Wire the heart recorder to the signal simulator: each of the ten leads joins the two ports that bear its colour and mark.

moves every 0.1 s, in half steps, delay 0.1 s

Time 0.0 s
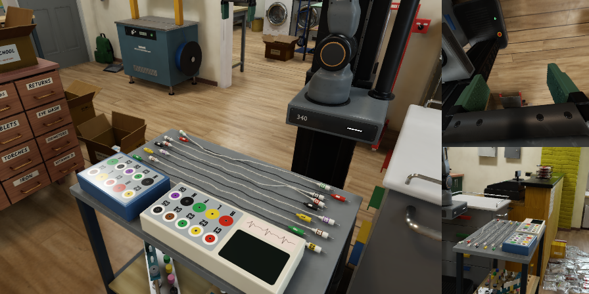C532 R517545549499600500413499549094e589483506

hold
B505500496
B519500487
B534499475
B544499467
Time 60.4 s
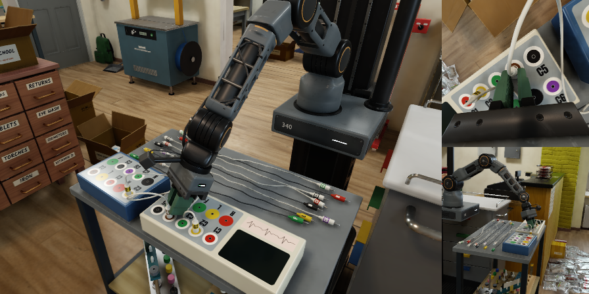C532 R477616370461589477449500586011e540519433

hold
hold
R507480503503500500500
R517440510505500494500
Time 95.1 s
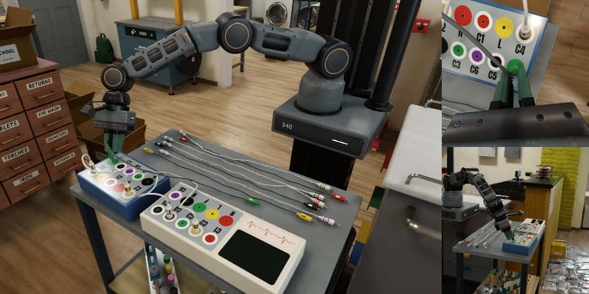C532 R427612425491588454402500520011e509541466

R501520502
R500520500
hold
hold
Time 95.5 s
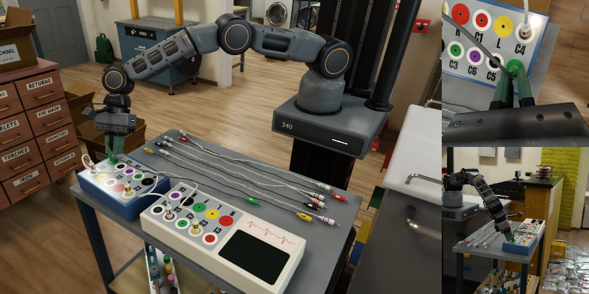C532 R427614425490588453402500520011e509542466

R503522500
R504532502502500496500
R507540503505500494500
R508546504507500493500
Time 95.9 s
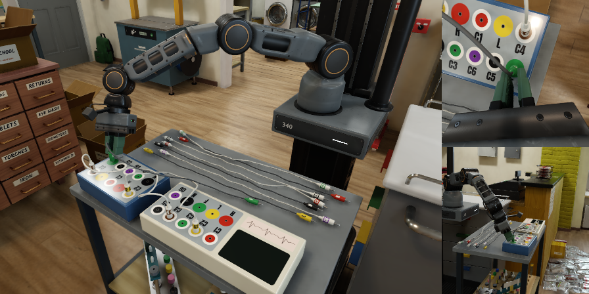C532 R427614425490588453402500520011e509542466

R509540503
hold
hold
R504520502507500495500
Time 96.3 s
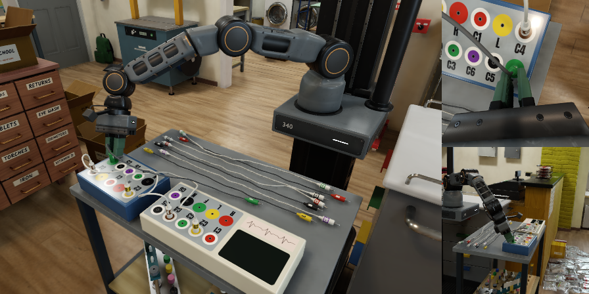C532 R427615425490587452402500520011e509543466

R500504500504500499500
R500500500
hold
hold
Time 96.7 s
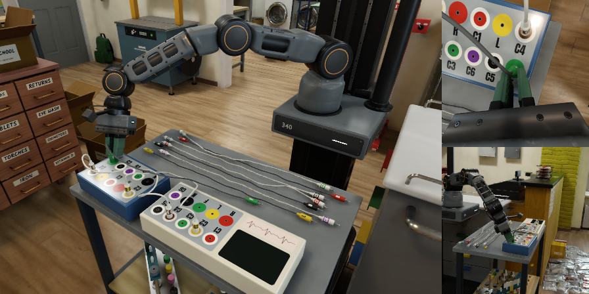C532 R427615425491588454402500520011e509542466

R501500502500500500510
hold
hold
hold
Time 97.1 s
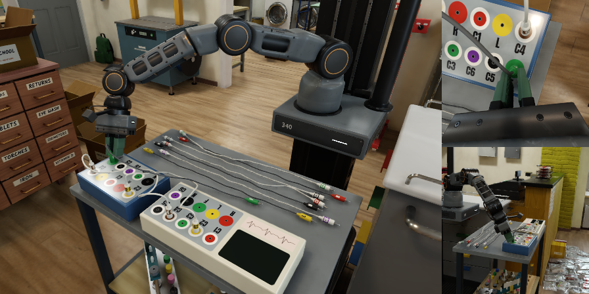C532 R427615425490588454402500520011e509542466

hold
hold
R501480504504500499500
R503444515509500499500
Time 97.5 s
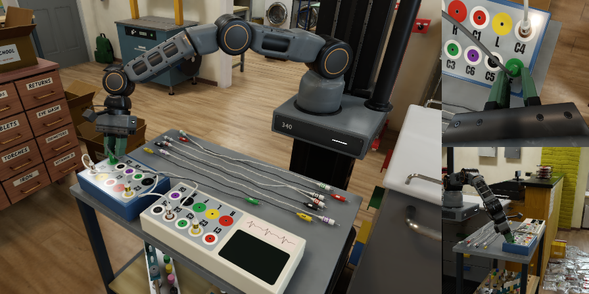C532 R427615425491588454402500520021e509542466

R506412525515500497500
R507400531523500494500
R512400528530502494500
R523400523533504494500
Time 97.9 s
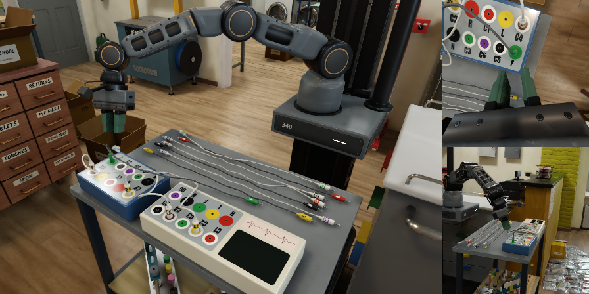C532 R428597430493594466402500521021e512533467

R541414513531510493500
R559442498530518491500
R570472485528526491500
R570492478523530491500
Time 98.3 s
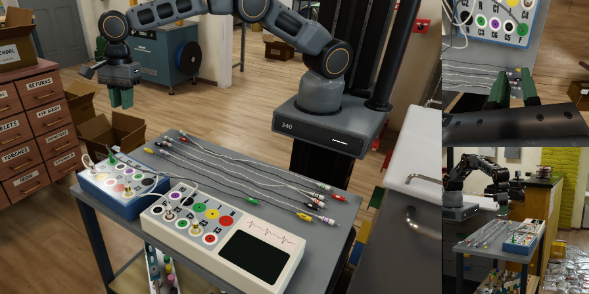C532 R438581432496599489405500530021e519521464

R567502477520530491500
R565508474519530489500
R564510473519530489500
R564512473519530489500
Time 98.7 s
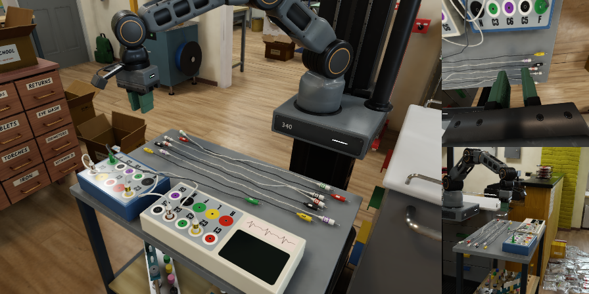C532 R453582427502600504414500551021e526513459

R562512474518530487500
R561514472517532486500
R561514472516532484500
R561512472515530482500
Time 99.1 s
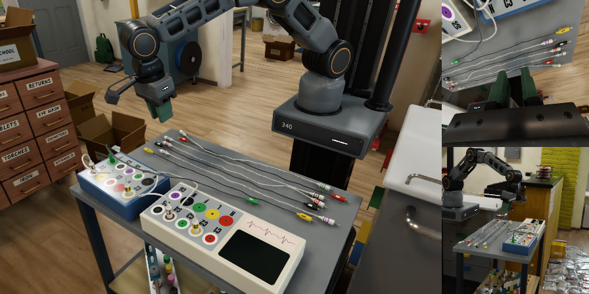C532 R466584421514598515429499570021e530512454

R559512473515530482500
R558512472512530482500
R560512470511530480500
R561512472511530480500
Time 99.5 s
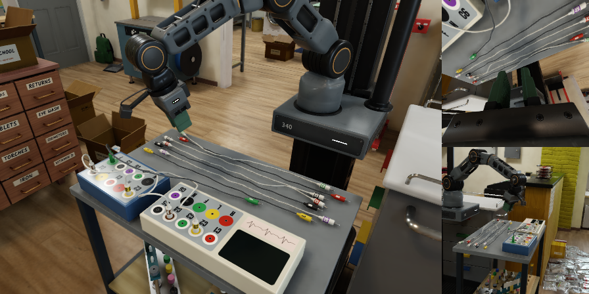C532 R479587415531593520446500584021e531513449

R558514472511532480500
R558514472508532480500
R557514473507530478500
R557514473505530479500
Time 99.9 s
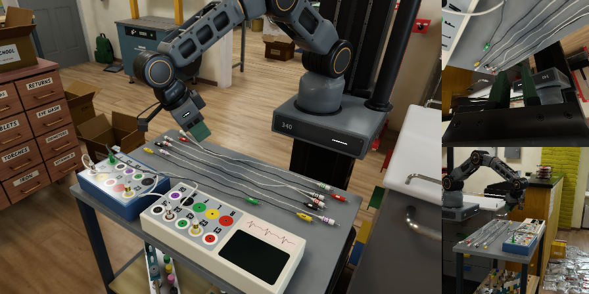C532 R491590409547587518465500594021e531515446

R555516471505530479500
R555518474504530478500
R552522473502530479500
R551526475501532480500
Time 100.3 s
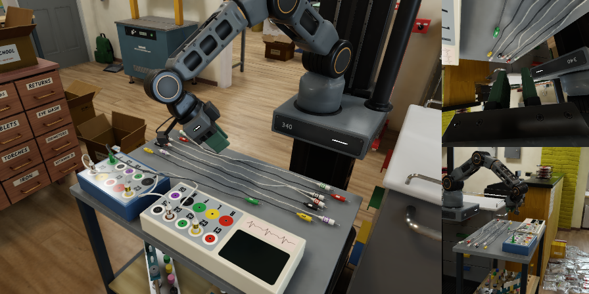C532 R503593403563577509487500599021e532516445

R549528476500532478500
R547532477497530478500
R541538479497530478500
R538544481497530478500
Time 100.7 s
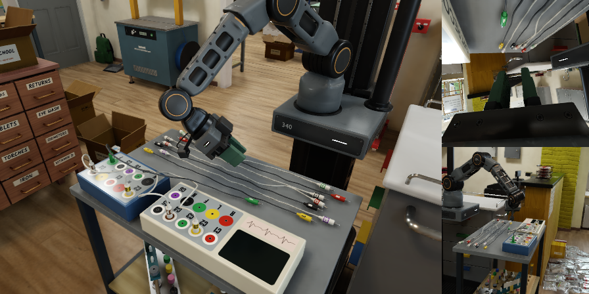C532 R515600397576565490513500599021e531517444

R532550483495532479500
R527558486493532480500
R518566490493530483500
R508574494494524487500
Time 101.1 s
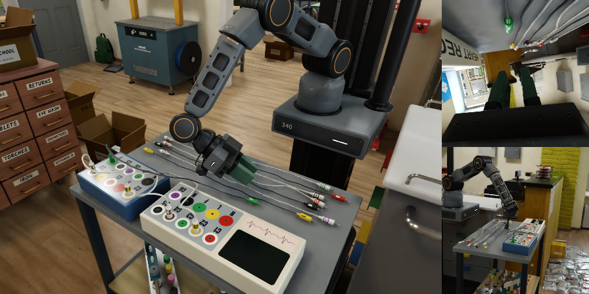C532 R521610394580553472533500594021e528522443

R503558498495516493500
R502528499
hold
hold
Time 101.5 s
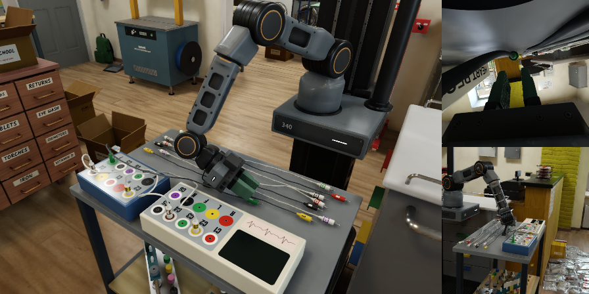C532 R522622393579547461545500590021e524530442

hold
R501508504500502500500
R502516506502506499500
R502524503
R501526502500502500500
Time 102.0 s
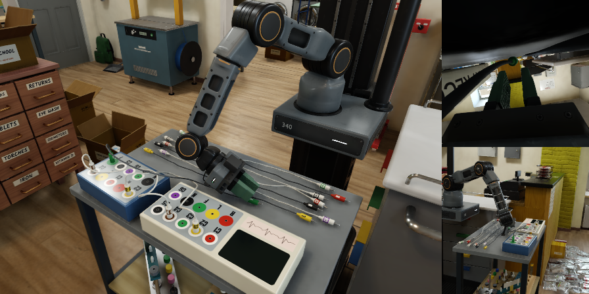C532 R522624394578547459547500588021e523531442

R500520500
R500512500
R500506500
hold
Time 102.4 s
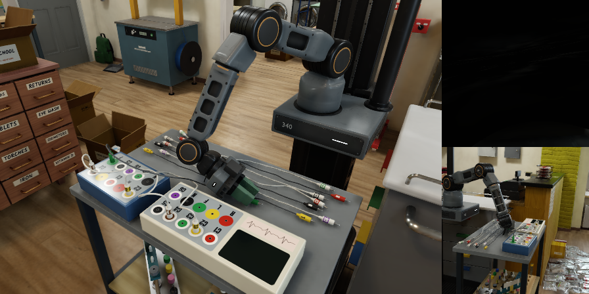C532 R523628394578547458547500588021e522534442

hold
R500500500
R500496500
hold
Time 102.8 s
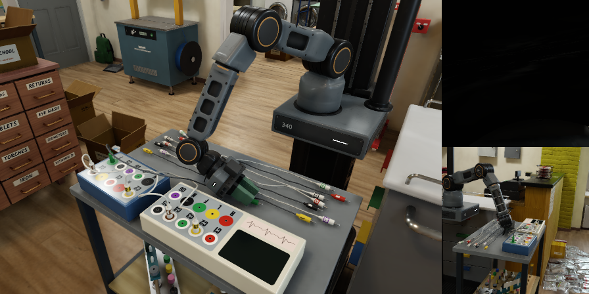C532 R523627394578547458547499588021e522534442

hold
hold
R500500500500500500487
hold
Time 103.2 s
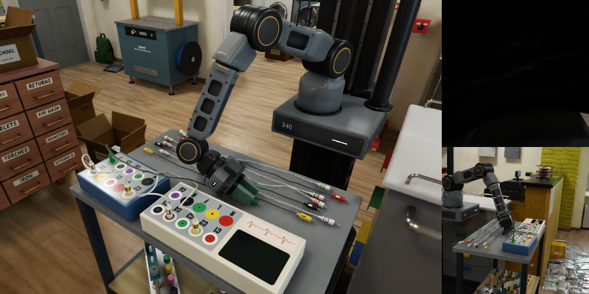C532 R523627394578547459547500588021e523533442

hold
hold
hold
hold
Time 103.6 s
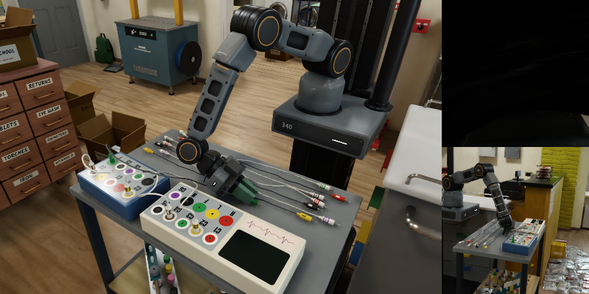C532 R523627394578547458547500588011e523533442

R500498500500500500496
R499478498502498506500
R498448497505494511500
R494432495511488519500
R489434491513486525500
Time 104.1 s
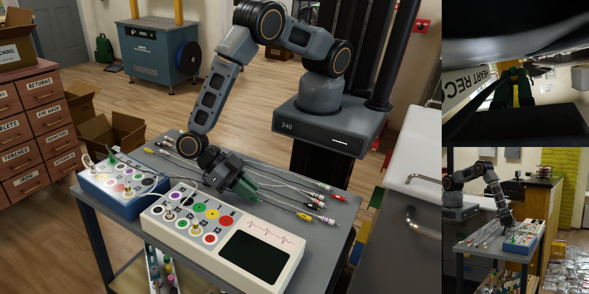C532 R522622394577551461545500589011e525528442

R485438486513484530500
R481442484512484531500
R477444484513484532500
R474448484510484532500
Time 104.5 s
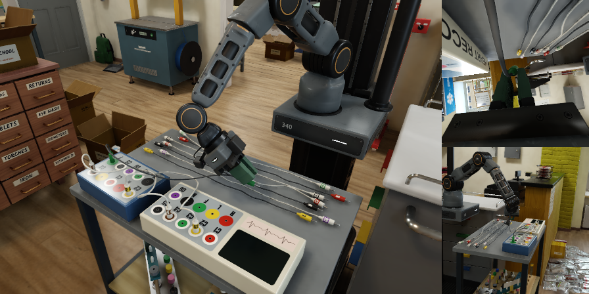C532 R519608391568569475535500594011e533515443

R473450482510484532500
R472452481508484533500
R471454479508484533500
R469458480507484534500
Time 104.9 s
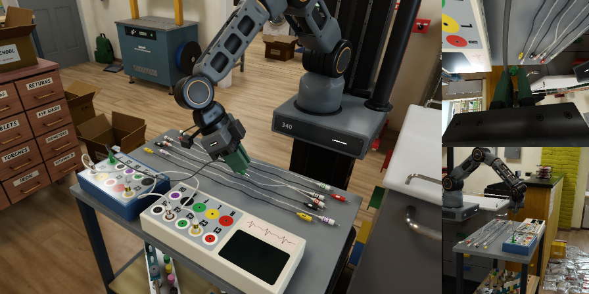C532 R514598388553584486525500597011e540509443

R466460480506484533500
R466462480506484533500
R466464480504484534500
R466468480502484535500
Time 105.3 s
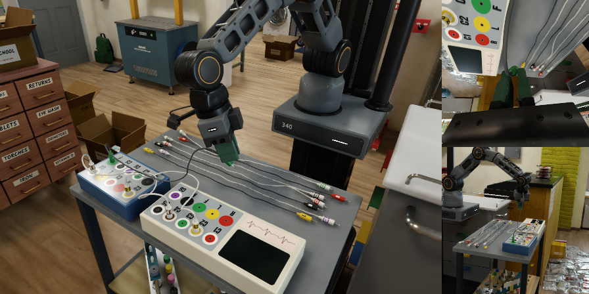C532 R506588383529596497512500599011e545507442

R462476480501484533500
R459488480501484533500
R461510483500484534500
R471532486498484536500
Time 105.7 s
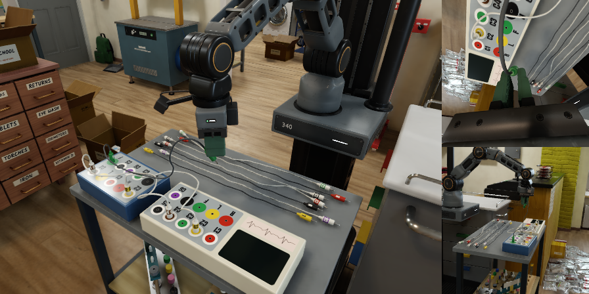C532 R498583378504600500500500600011e547506440

R483548493498488536500
R492558499498492536500
R497562500496494537500
R500566500496496537500
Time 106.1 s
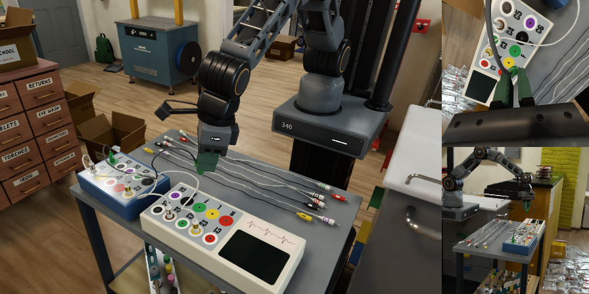C532 R494592376478597498490499600011e550506438

R500568500496498532500
R497568500496500525500
R497548500498500514500
R498522501499500506500
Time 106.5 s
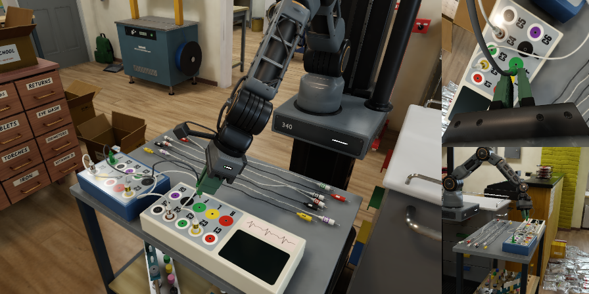C532 R494605376457590495489500599011e551508434

hold
hold
hold
hold
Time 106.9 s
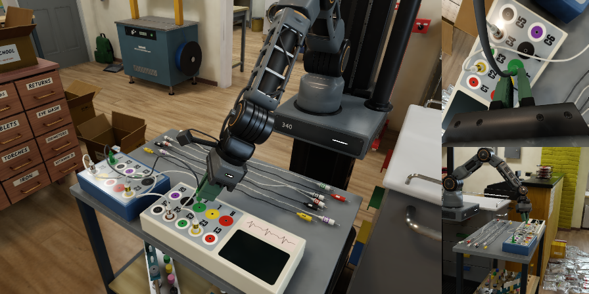C532 R493609376454588494489500599011e551510433

hold
hold
hold
R500504500500500503500
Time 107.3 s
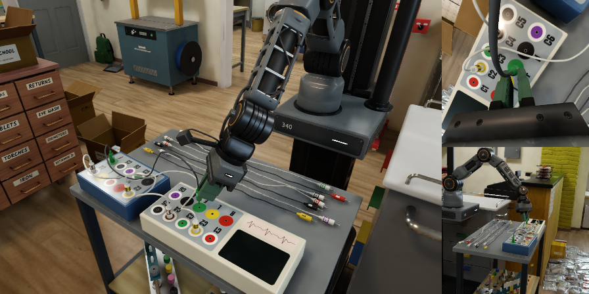C532 R493609376454588495489500599011e551510433

R499510498
R500514497
R499514498498500501500
R500512500
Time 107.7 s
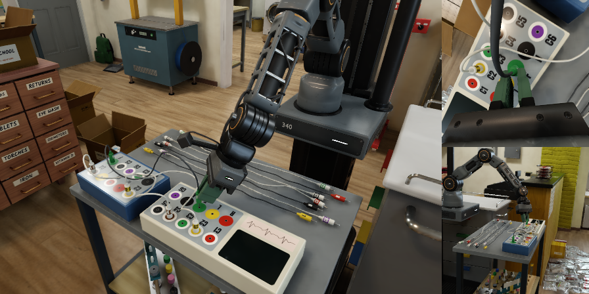C532 R493611376453588494489500599011e551511432

R501514502
R500516500
R500520500
R500518500
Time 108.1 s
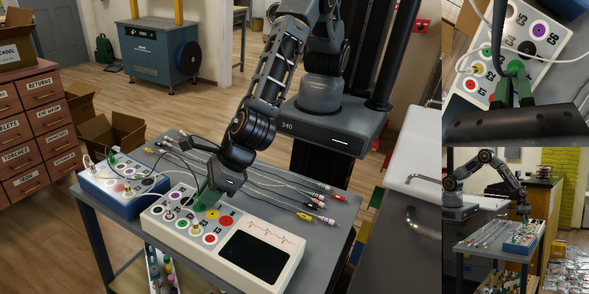C532 R493613376452587494489501599011e550512431

hold
hold
R501518502502500496500
R501524502
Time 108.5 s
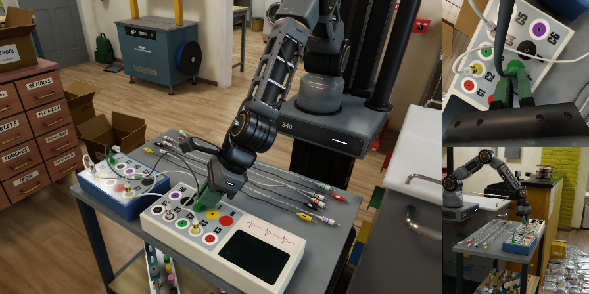C532 R493614376451587494489501599011e550512431

R502530503504500495500
R502534503
R501528504503500493500
hold
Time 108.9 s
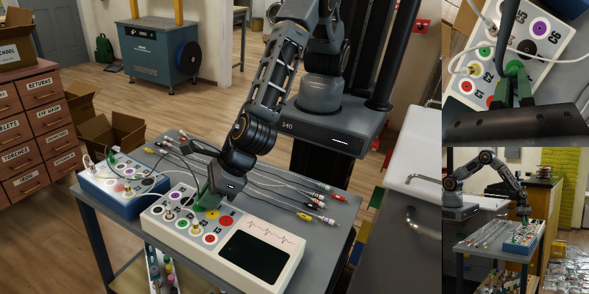C532 R493615376451587494489500599011e550513430

hold
R501514502501500494500
R500504500499500496500
R500500500
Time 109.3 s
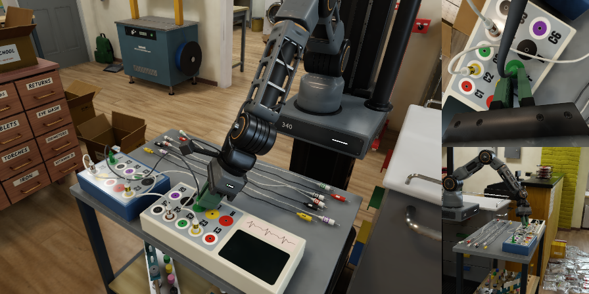C532 R493615376451587494489501599011e550513431

hold
hold
hold
hold
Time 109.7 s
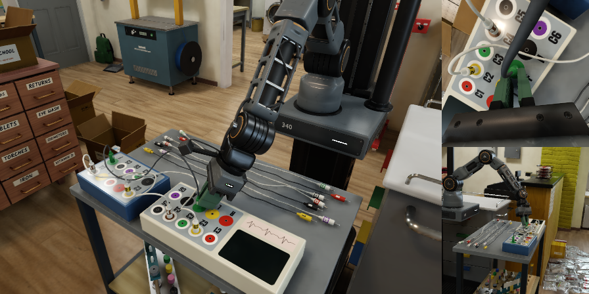C532 R493615376452588494489501599011e550513431

hold
hold
hold
R500500500500500500500
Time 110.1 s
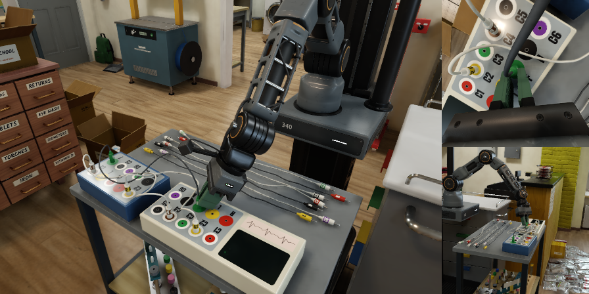C532 R493615376452588494489501599011e550513431

R500500500500500500510
hold
hold
hold
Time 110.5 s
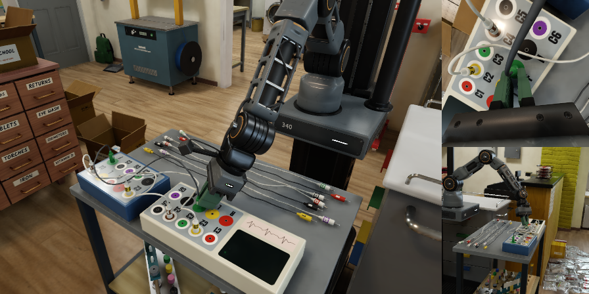C532 R493615376452588494489501599011e550513431

hold
hold
R503490500500500497500
R514456502502500489500
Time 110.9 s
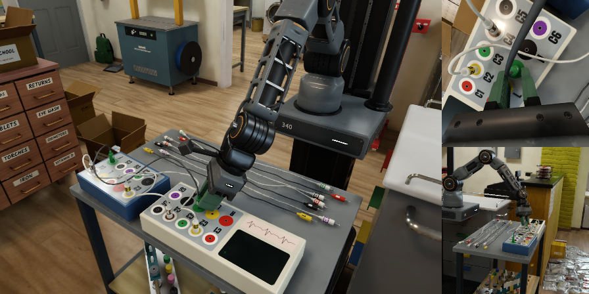C532 R493615376453588494489501599021e550513431

R524424503503500481500
R527410503504500471500
R528410502504500463500
R531412503504500461500
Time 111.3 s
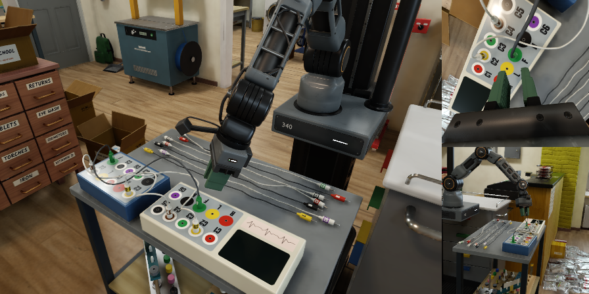C532 R498599377468595496489500599021e553506437

R539420504504504461500
R554438501503508462500
R566462500504512463500
R572490498502516464500
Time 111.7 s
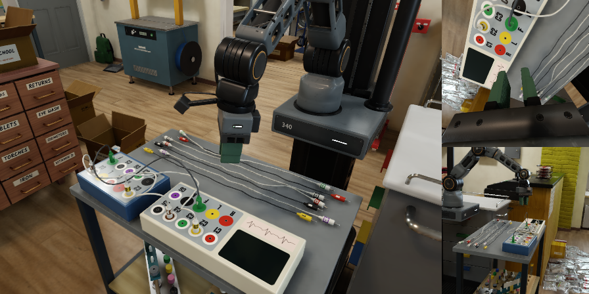C532 R508584377495600498493501600021e554501442

R572510498502520464500
R568524499500520466500
R565530499499520467500
R562534498498520465500
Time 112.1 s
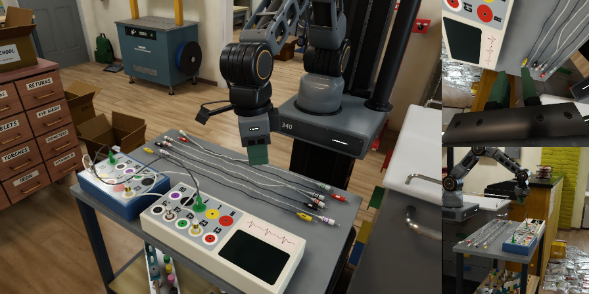C532 R521586377517599499505501600021e555500442

R562536498496518466500
R560536499494518467500
R560534499493520466500
R559536500492520467500
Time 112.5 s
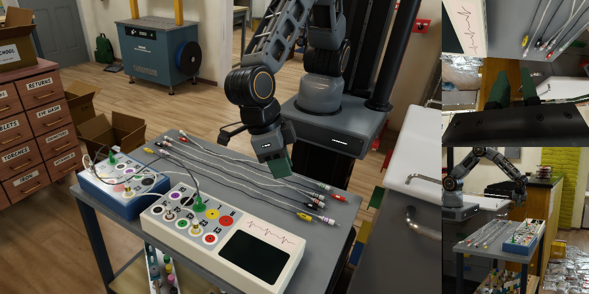C532 R537594376543590491521500598021e554502440

R558538499492518467500
R559536500490518468500
R556538500487520468500
R554540501487520468500
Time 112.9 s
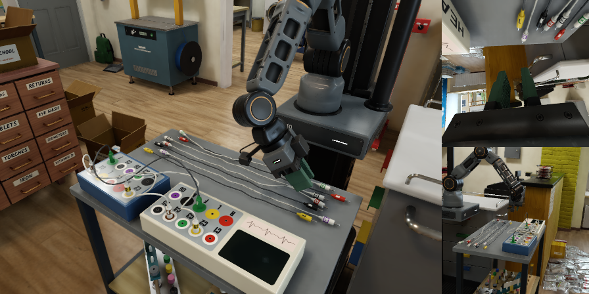C532 R549602376561576477535500594021e553504438

R553544499485518469500
R552546501484518470500
R547552501485520471500
R537560501487518478500
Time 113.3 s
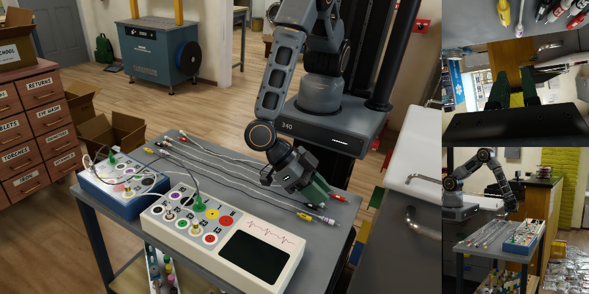C532 R559611376571559463546500589021e550510434

R526560502490514485500
R513536501494508492500
hold
hold
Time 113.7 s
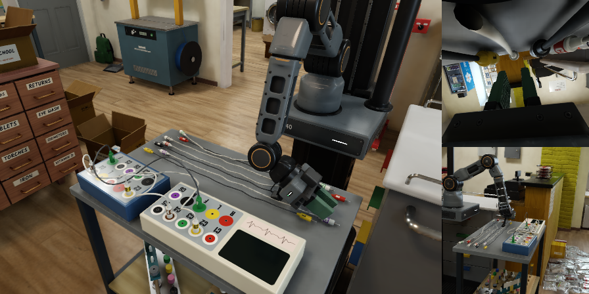C532 R565622377574547451555500583021e546519428

hold
hold
R502508503500502500500
R503516505500504500500
R503520505502504499500
